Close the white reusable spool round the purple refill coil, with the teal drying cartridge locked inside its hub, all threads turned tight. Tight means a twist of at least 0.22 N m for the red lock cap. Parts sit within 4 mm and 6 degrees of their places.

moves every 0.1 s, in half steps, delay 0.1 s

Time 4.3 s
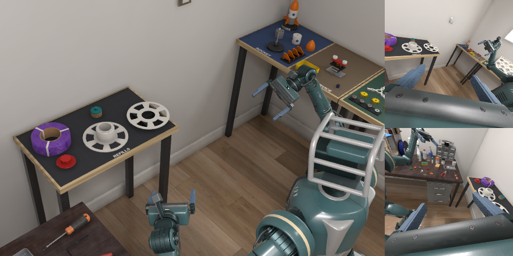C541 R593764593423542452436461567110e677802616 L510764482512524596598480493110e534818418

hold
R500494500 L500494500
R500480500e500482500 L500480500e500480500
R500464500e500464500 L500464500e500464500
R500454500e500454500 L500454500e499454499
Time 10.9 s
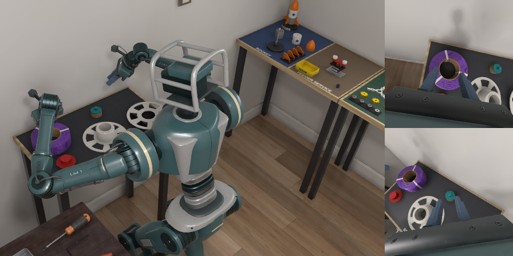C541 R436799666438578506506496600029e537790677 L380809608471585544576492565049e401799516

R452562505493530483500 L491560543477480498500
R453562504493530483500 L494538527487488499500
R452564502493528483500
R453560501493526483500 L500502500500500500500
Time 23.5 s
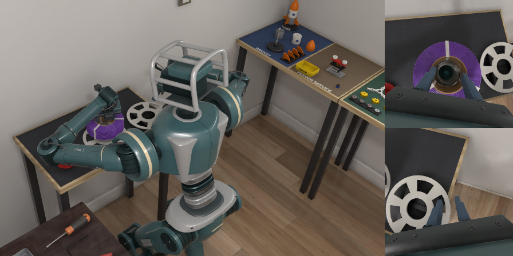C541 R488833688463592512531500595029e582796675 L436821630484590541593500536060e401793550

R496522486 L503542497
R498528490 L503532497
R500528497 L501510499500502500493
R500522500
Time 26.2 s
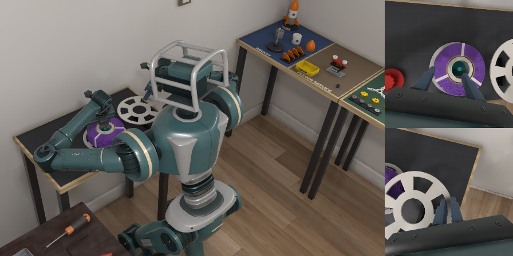C541 R476827679464592512531500595011e570797678 L428823620484593533585496552065e400795542

R412480445499502501500 L455510443487466488500
R412482445499504501500 L455512443485466487500
R414484446 L455514443485466487500
R418486450 L455516443487468488500
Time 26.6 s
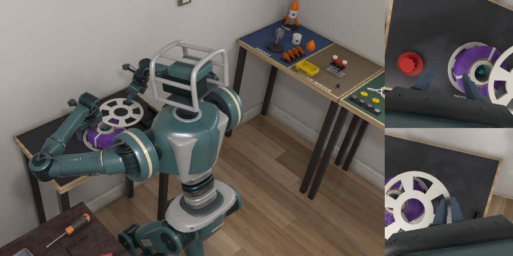C541 R456823667464592513534500594011e547798677 L419825607487597519568495573065e398794532

R428486457501502501500 L456518444487468488500
R459492474 L458520446488466486500
L458522446488466486500
R500500500 L459522447487468488500
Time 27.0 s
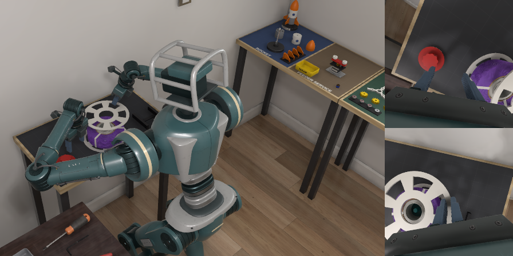C541 R444821659464592514535499594011e531796674 L409829594494600507547496588065e399793520

L462522452488472489500
L476514470493482493500
hold
hold
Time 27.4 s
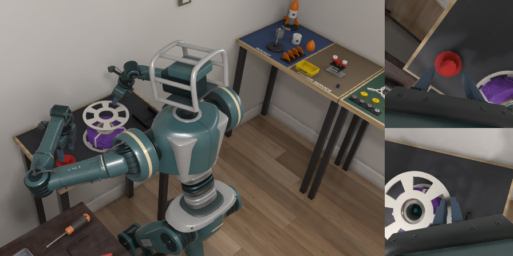C541 R444821659464592514534500594011e531796673 L402833586501600500531500595065e400792512

hold
L500500500
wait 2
R497510473501500499500
R495522449506500497500
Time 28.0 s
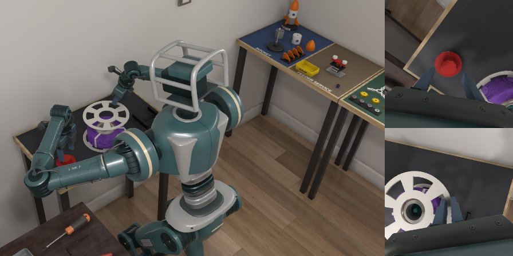C541 R444821659464592514534500594011e531796674 L403833586500600500531500595065e400792513

R496532456508500494500
R500538479507500495500 L500502500
R501532493 L496512499
R501522499 L490522496
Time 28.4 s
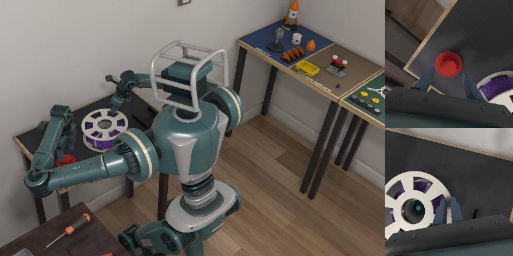C541 R443828651467593518534494594011e527799671 L402833586500600500531500595065e400792513

R502510504 L491528498
R503504508 L497530500
R503504508497500500500 L500522500
R500508503496500502500 L501512501
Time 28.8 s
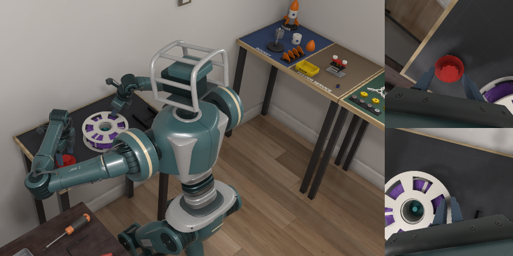C541 R444831652466592518534494594011e528800671 L401839586500600500531500595065e400794511

hold
hold
R501500501
R501500501500500500510 L500500500500500500465
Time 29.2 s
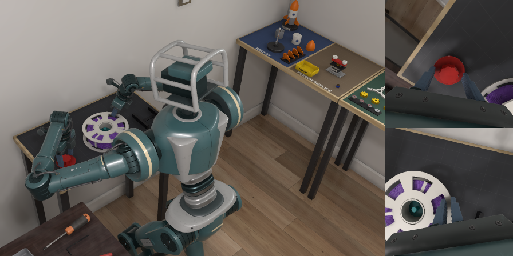C541 R444832652466593516534496594011e529801671 L401840586500600500531500595065e400794511

R501500501500500500509
hold
hold
hold
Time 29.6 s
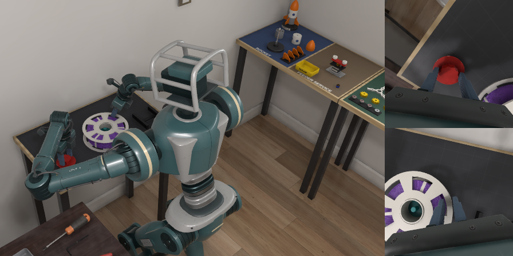C541 R444832652466593516534496594020e530801671 L401840586500600500531500595043e400794511

hold
hold
hold
R500484500 L499486499
R501470499 L503470503500498500500
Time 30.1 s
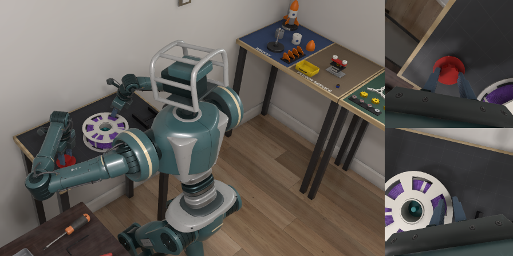C541 R444832652466593516534496594020e530801671 L401840586500600500531500595041e400794511

R515470495500490506500 L518456522500488500500e492488527
R528478493498480514520 L535446542500476500500
R536488492497474519500 L545446557500468500500e488488570
R538496491498472520500 L550452561500464500500e488472576
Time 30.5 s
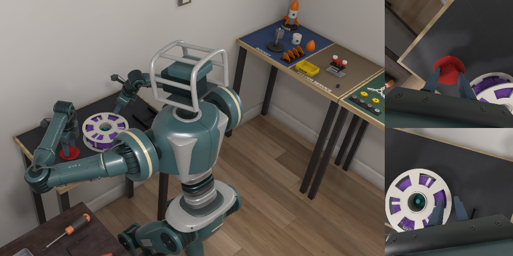C541 R448825651458590512525499597029e534800673 L406830592500600500519500598041e399792517

R538498488498472520500 L551464562500464500500e490456574
R538498488498472520500 L554476565500464500500e495462574
R539500489500474518500 L556488569500464500500e504480582
R539500489500472518500 L557496571500464500500e510478584
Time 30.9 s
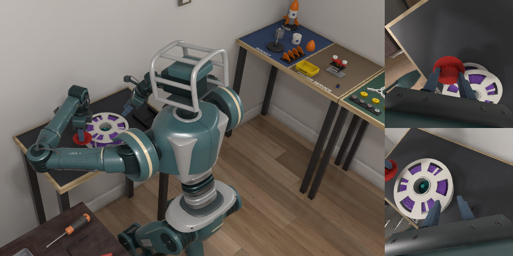C541 R457825648443582500504502600040e551803676 L418823606500600500492500600041e397785534

R538502488497472519500 L557500571500466500500e516484581
R538502488497472519500 L557500571501466501500e523494582
R538502488497472519500 L556504569501466501500e527500578
R538502488498472520500 L550506561503468500500
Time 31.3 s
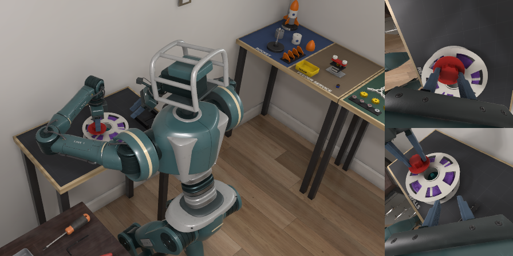C541 R465825646433573486482503598040e569804675 L431823622499600499466500594041e400782553

R538506488498472520500 L532504537501480499500
R533508490498474517500
R519504493498484511500
R507502498
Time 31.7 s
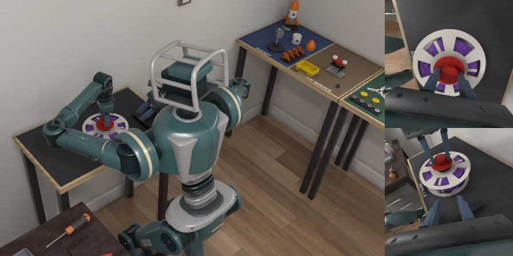C541 R473826644428564472464500593040e584802672 L436824629500600500455500589041e404782562

hold
hold
hold
R471524493 L500502503
R445548486 L502506504
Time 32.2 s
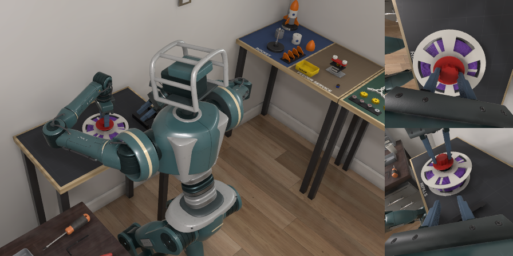C541 R472827644428563471463500593040e586802672 L436824629500600500455500589041e404783562

R438558482 L502512504
R445554480 L501512501
R457548482 L500508500
R470538489 L500506500500508500500
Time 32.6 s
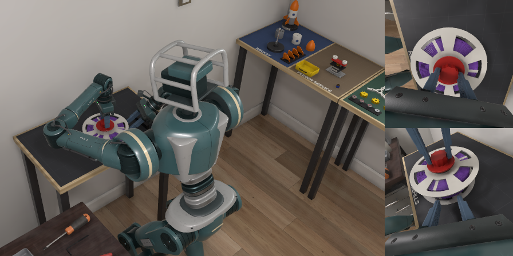C541 R460839639428563470462501593040e574812671 L436826629500600500455500589041e405783563

R486526495 L500504500500546500500
R496516499e497500500 L500502500500586500500
R500512500 L500504500500604500500
R501512501 L500504500500608500500
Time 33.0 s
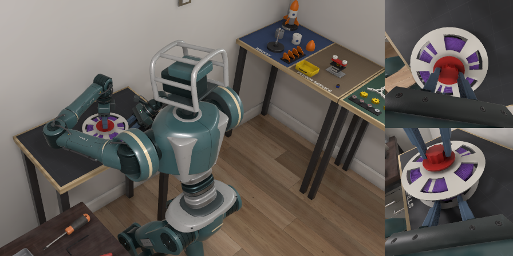C541 R457844638428563471463500593040e570815670 L436826629500600500497500600041e404783562

R501514501 L500504500500608500500
L500504500500610500500
L501504501500610500500
L501504501500608500500
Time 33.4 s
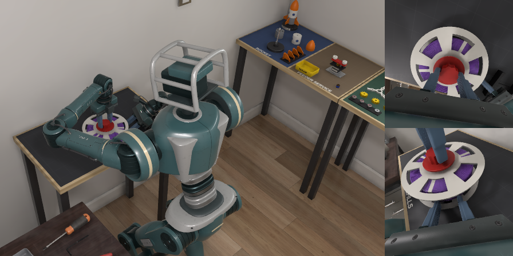C541 R456844638427562471463500593040e570815670 L436826629500600500571500570041e404782562

L501504501500608500500
L501504501500608500500
L501504501500608500500
L501504501500608500500
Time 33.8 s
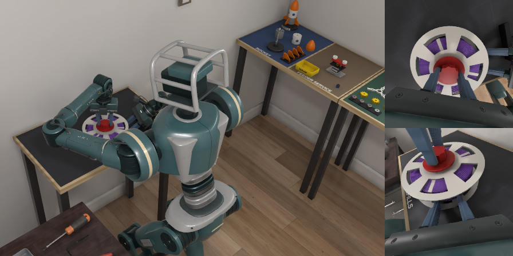C541 R456844638427562471463500593040e570815670 L436826629500600500600500495041e404781562

L501504501500610500500
L501504501499610501500
L503504500499608501500
L503504500500608500500
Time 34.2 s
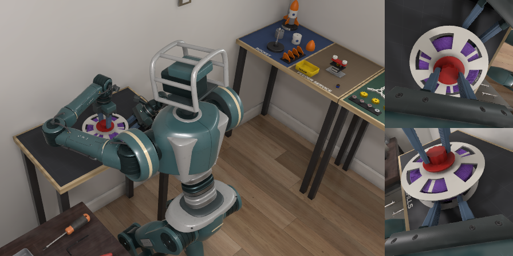C541 R456844638427562471463500593040e570815670 L436826629500600500564500423041e404780562

L503504500500610500500
L503504500500608500500
L503504500499608499500
L503504500499610499500
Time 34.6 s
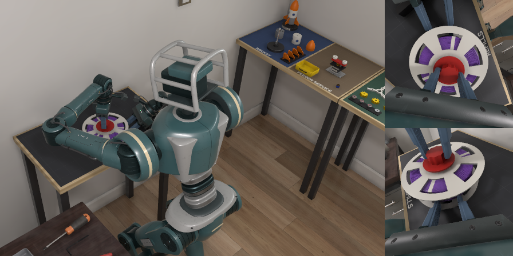C541 R456844638427562471463500593040e570815670 L436827629500600500488500401041e404780562

L503504500500610500500
L503504500499608499500
L501504499497608500500
L501504499500608500500
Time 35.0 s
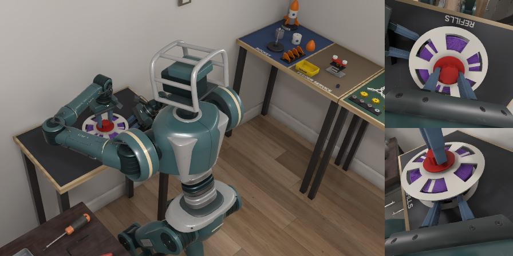C541 R456844638427562471463500593040e570815670 L436827629500600501419500441041e404779562

L501504499497610500500
L501504499497602500512
L501504499499564501500
hold
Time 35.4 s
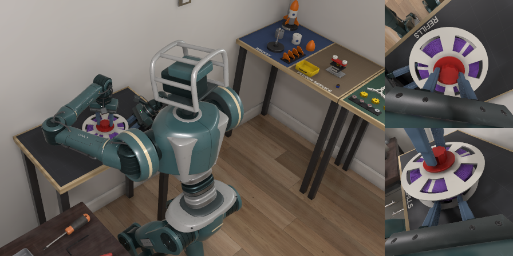C541 R457844638427562471463500593040e570815670 L436827629500600500401500513047e404779562

L500500500500502500500
hold
hold
hold
L499500501500454500500
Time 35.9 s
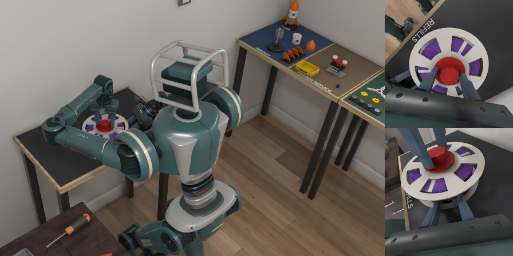C541 R457844638427562471463500593040e570815670 L436827629500600500401500517053e404779562

L499500501500408500500
L499502501500394500500
L500502500500392500500
L500500500500392500500
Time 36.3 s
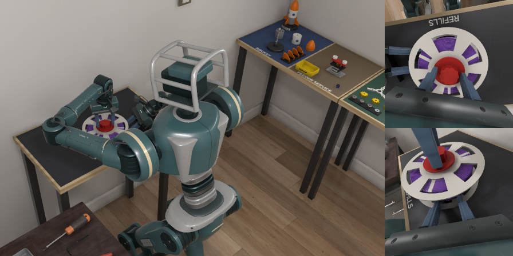C541 R457844638427562471463500593040e570815670 L436827629500600500411500454053e404779562

L500500500500392500500
L500502500500392500500
L500502500500390500500
L499500501500390500500
